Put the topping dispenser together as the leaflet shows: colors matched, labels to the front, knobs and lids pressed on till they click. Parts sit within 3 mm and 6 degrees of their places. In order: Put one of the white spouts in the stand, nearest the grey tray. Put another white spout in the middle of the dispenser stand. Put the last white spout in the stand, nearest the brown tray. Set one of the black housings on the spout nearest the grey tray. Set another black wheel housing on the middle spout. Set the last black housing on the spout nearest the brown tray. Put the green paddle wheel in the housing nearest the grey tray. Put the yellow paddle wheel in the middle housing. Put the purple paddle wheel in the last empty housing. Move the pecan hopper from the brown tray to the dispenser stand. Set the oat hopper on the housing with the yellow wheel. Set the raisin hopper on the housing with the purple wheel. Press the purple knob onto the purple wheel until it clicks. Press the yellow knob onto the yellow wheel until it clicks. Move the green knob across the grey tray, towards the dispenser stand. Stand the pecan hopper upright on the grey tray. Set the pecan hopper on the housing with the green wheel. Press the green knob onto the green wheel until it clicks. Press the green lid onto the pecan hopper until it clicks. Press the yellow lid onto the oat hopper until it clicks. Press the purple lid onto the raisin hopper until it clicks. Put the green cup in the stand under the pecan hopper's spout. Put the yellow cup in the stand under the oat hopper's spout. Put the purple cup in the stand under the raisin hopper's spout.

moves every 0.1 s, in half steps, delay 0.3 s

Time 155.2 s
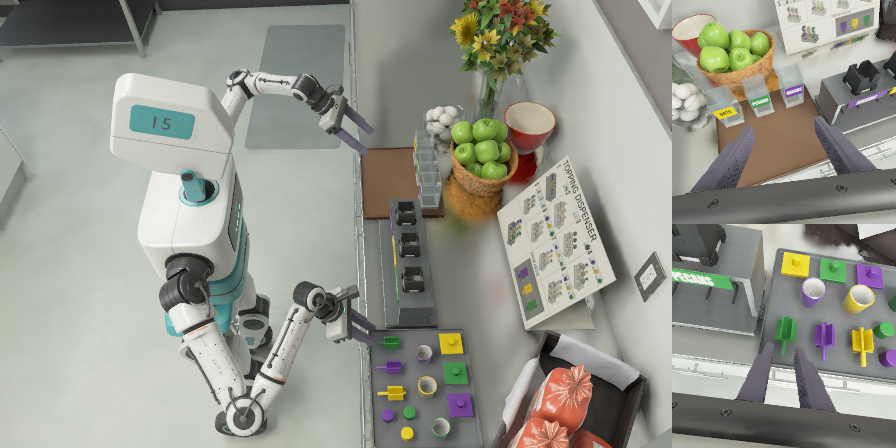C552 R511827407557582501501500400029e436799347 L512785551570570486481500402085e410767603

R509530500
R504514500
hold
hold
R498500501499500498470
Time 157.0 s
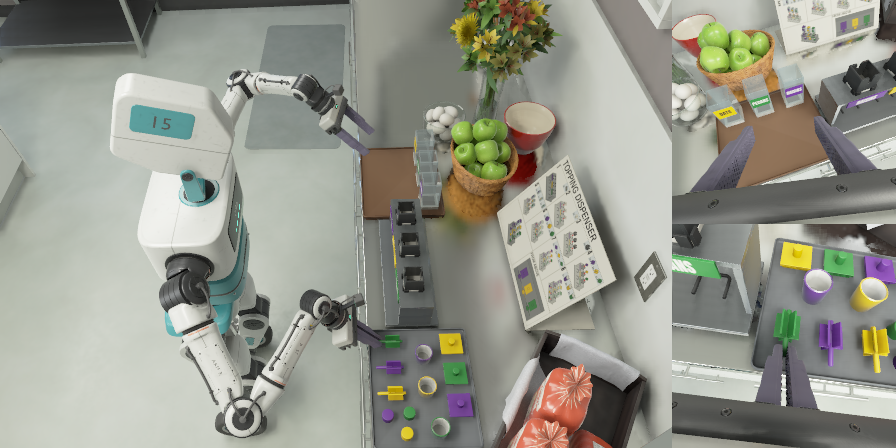C552 R514831407558582501501500400006e437800348 L512785551570570486481500402085e410767603

R530402537e578450543
R531408552500498500500e576424540
R530424570e570412542
R531442585e562414548
R528468593e550424552
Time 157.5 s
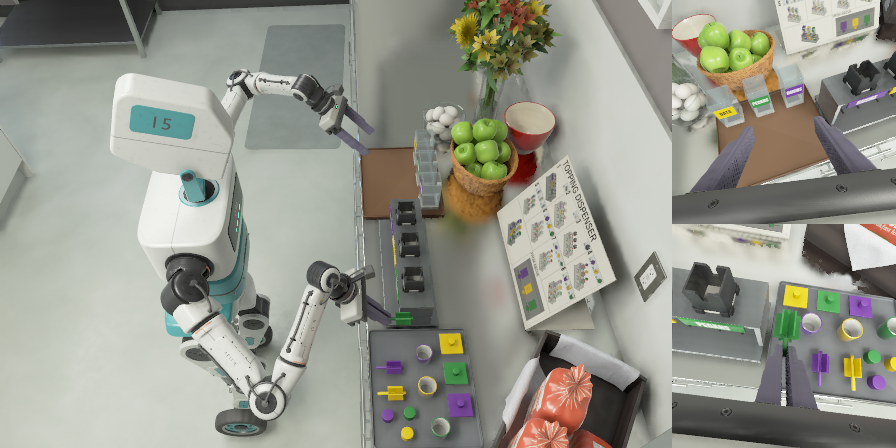C552 R522804414557582501502500400006e456788359 L512785551570570486481500402085e410767603

R522492591e540452558 L501500502
R515508566e525482544
R507516539
hold
R502504504
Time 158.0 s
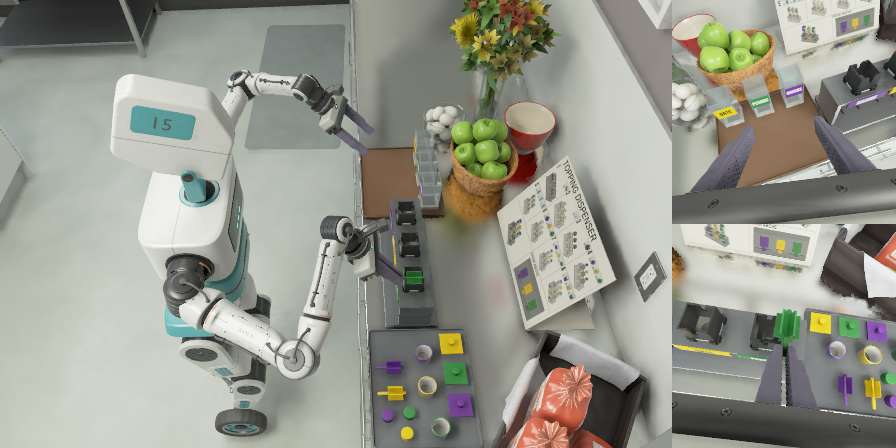C552 R529794437557582501502499400006e470771373 L512785551570570486481500402085e410768603

R500500500
hold
hold
R498502501
R496502502
R496506502
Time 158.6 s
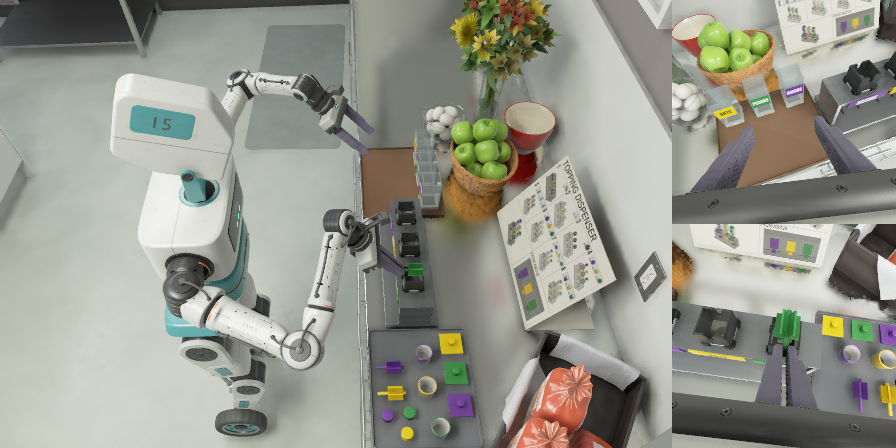C552 R529796440557582501502500400006e470772374 L512785551570570486481500402085e410768603

R497510499
R499512498
R502512499
R502510499
R500510500
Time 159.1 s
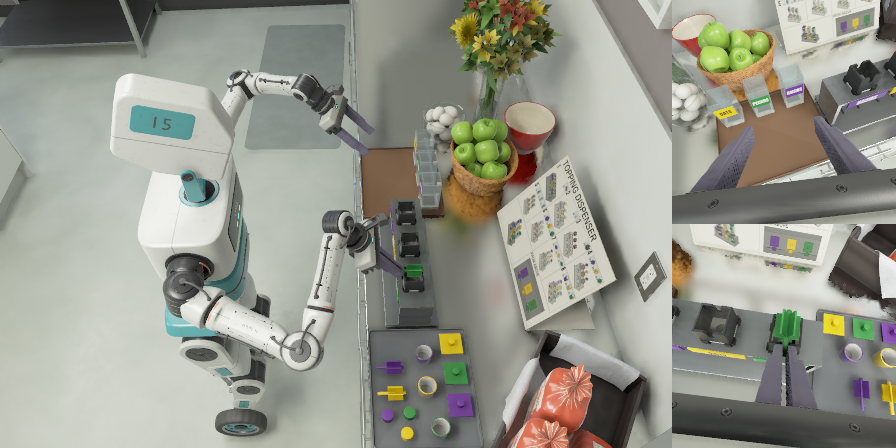C552 R529798440557582501502500400006e470773373 L512785551570570486481500402085e410768603

R500512500
R500512500
R500512500
R500510500
R500510500
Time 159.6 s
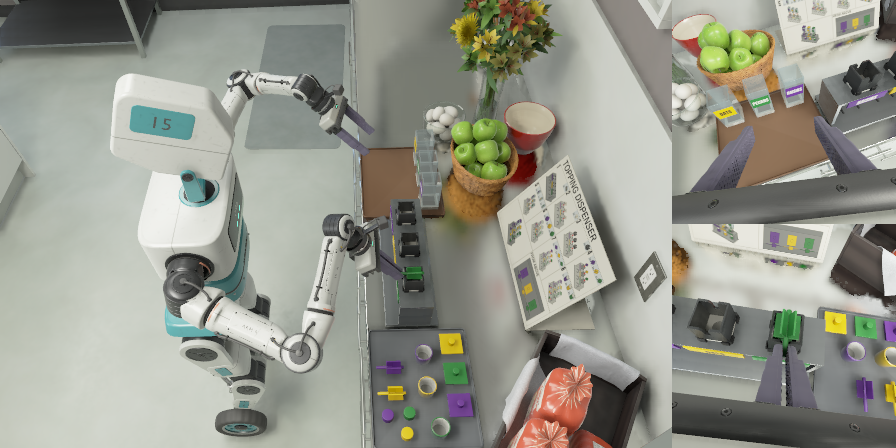C552 R529801440557582501502500400006e469775373 L512785551570570486481500402085e410768603

R500512500
R500512500
R500510500
hold
hold
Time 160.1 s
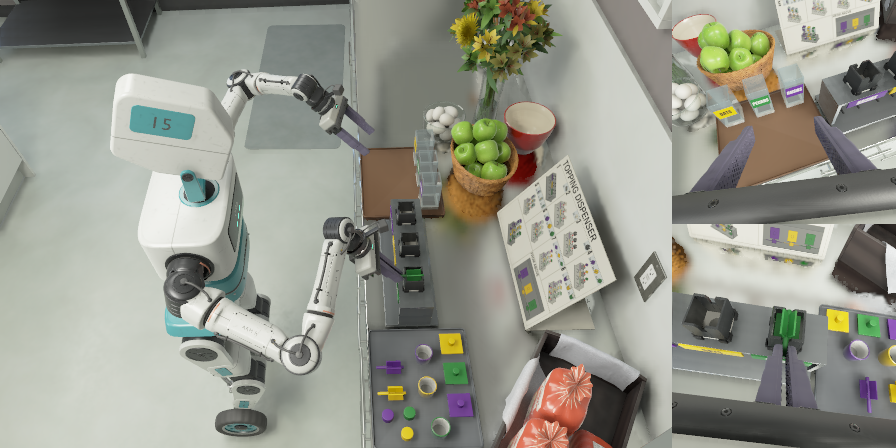C552 R529804440557582501502500400006e469777373 L512785551570570486481500402085e410768603

R498502501500500500524
hold
R500502500
hold
hold
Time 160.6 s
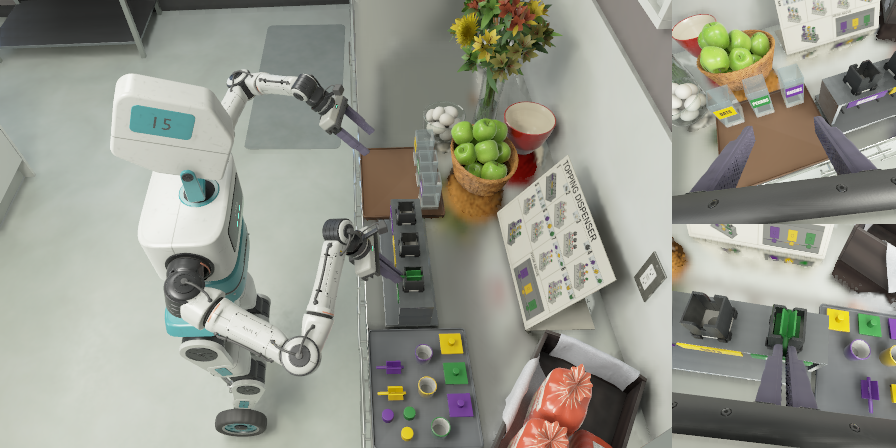C552 R529805440558581501502500400006e468777372 L512785551570570486481500402085e410768603

hold
hold
hold
hold
hold
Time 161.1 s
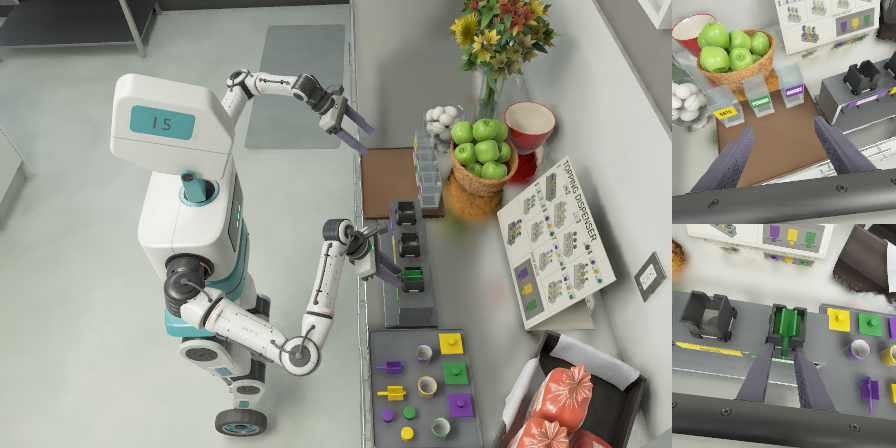C552 R529805440558582501502500400030e468777372 L512785551570570486481500402085e410768603

hold
hold
hold
R489488501
R476478496
R465478481
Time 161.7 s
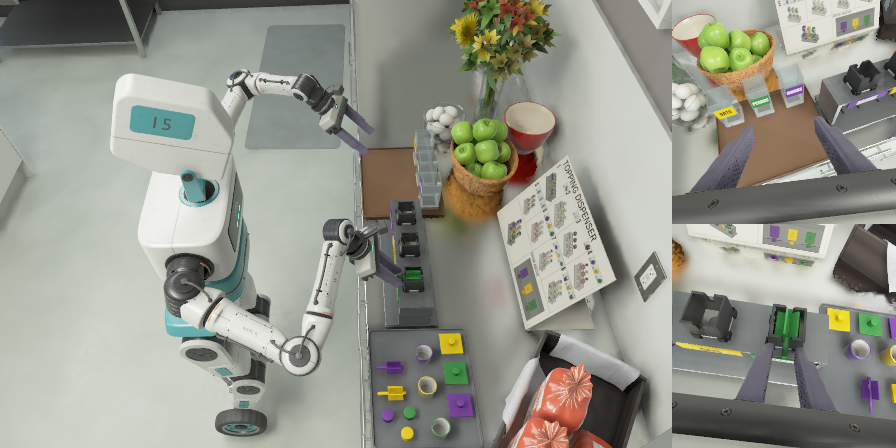C552 R529805440558582501502500400030e468777372 L512785551570570486481500402085e410768603

R461486463
R463500440
R468514422
R474524411e435506418
R479532402e420502414
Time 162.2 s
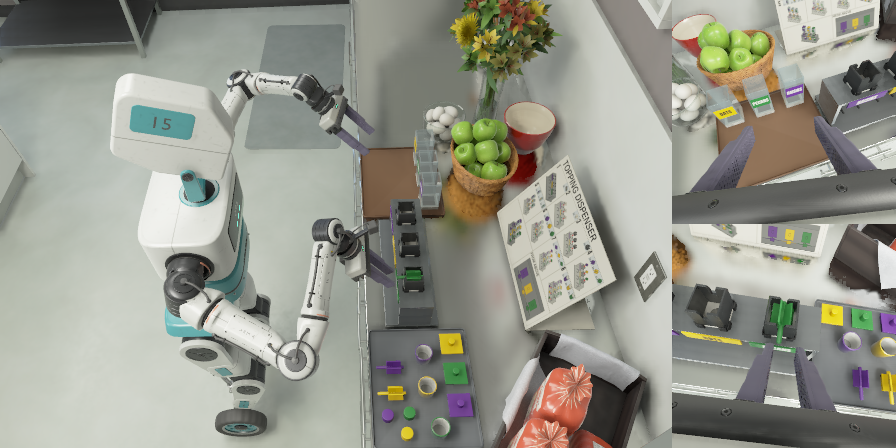C552 R521801434558581501502500400030e464777364 L512785551570570486481500402085e410768603

R481536398
R483538398
R486540398499502503500
R488540398
R491540400
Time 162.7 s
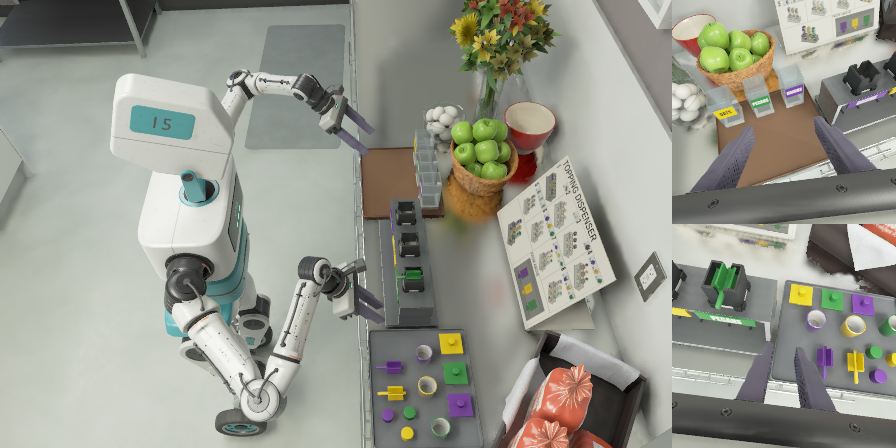C552 R514809408558581501502500400030e441778341 L512785551570570486481500402085e410768603

R491540405
R492536416
R493530428
R495522452
R498514472
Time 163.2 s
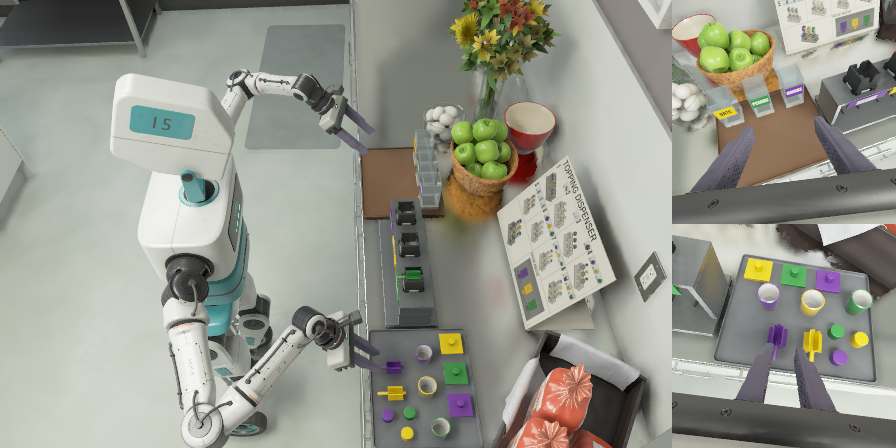C552 R512820381557582501502500400030e416770330 L512785551570570486481500402085e410768603

R499506489
hold
R500500500
hold
R502502499
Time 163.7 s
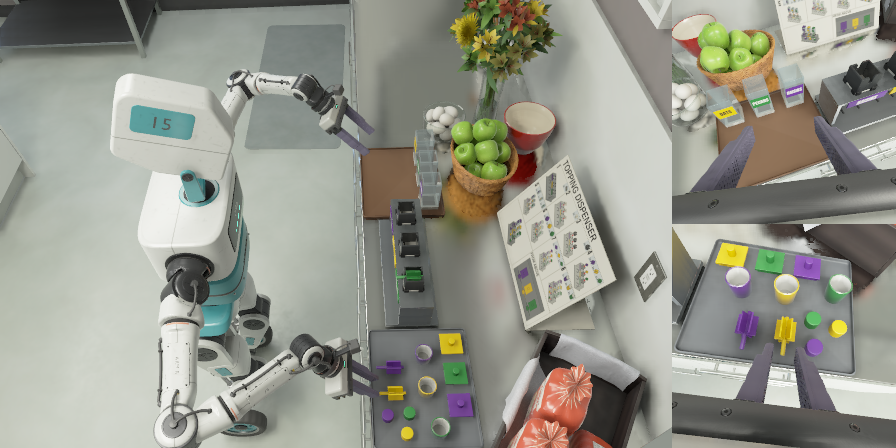C552 R511824372557582501501500400030e410767329 L512785551570570486481500402085e410768603

R504510500
R507524501
R512542501
R515552500
R513546499
R509530500
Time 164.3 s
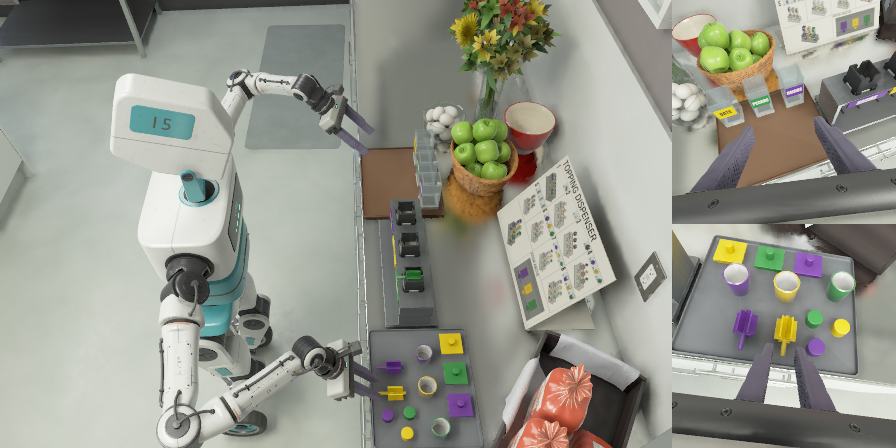C552 R512829372557582501501500400030e412769329 L512785551570570486481500402085e410768603

R504516500
hold
hold
hold
R500498500502500499470
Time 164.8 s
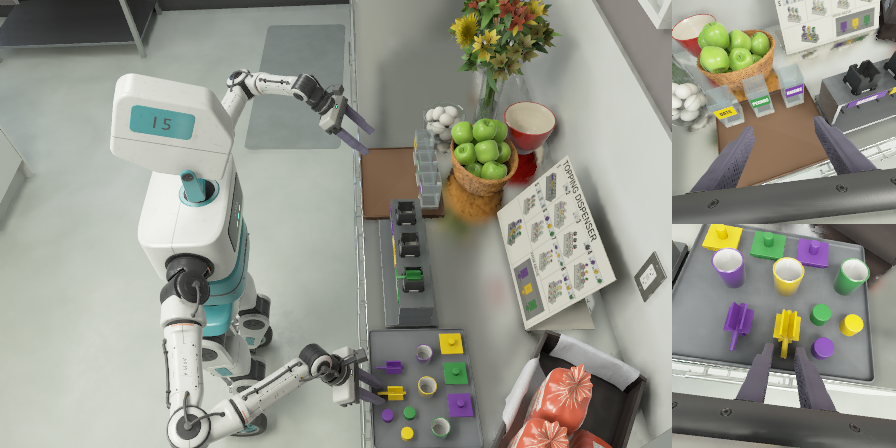C552 R515837372557582501501500400030e414772330 L512785551570570486481500402085e410768603

hold
hold
hold
hold
hold
hold
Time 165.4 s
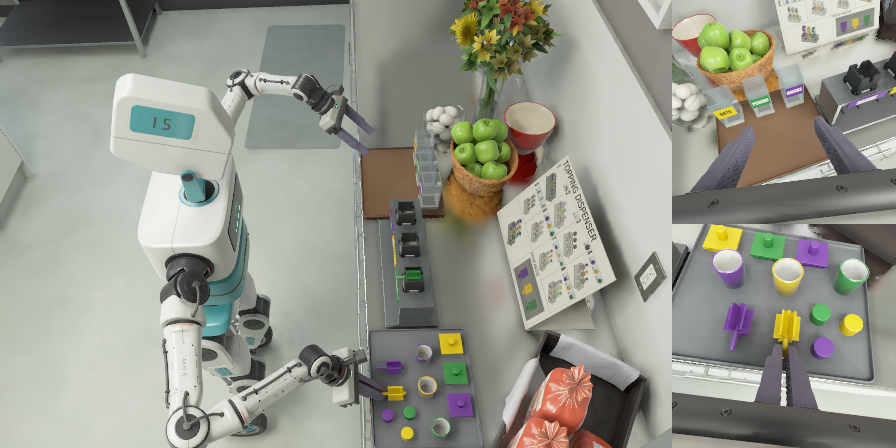C552 R515836372557582501501501400006e414771330 L512785551570570486481500402085e410768603

hold
R501482502
R502462508
R506438528
R511420552
R514418568e564512519
R514424577e576516526
R514430586e588518536
